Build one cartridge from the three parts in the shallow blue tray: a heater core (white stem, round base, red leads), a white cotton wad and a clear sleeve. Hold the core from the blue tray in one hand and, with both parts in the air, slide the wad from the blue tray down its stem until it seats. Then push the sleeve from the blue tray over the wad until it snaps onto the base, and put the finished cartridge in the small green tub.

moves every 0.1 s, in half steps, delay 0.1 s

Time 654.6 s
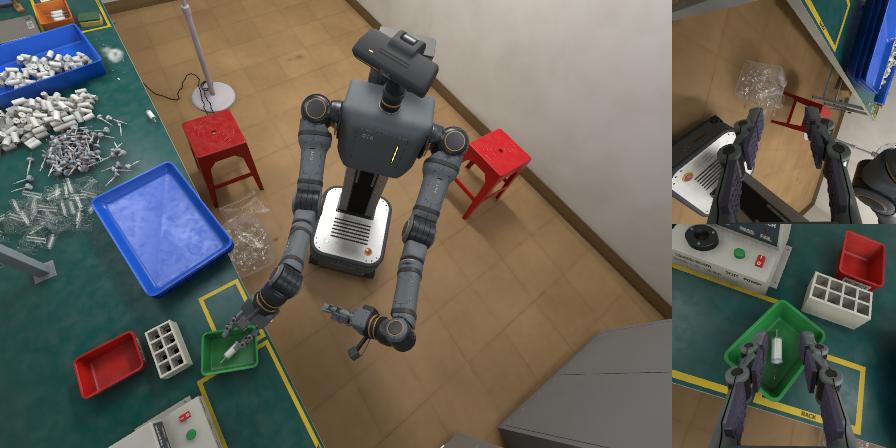C563 R451714280442567453427484567033e494711380 L516733300430563534444422529042e581707358

hold
hold
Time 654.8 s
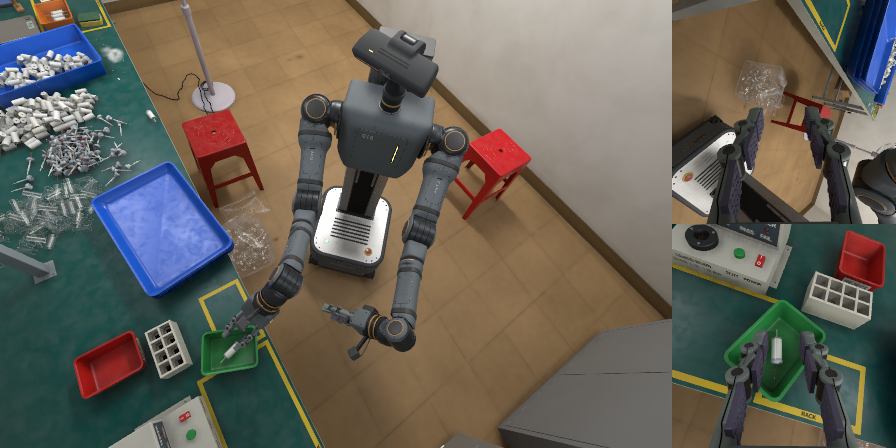C563 R451715280442567453427484567033e494711380 L516733300430563534444422529042e581707358

hold
R499498503
done
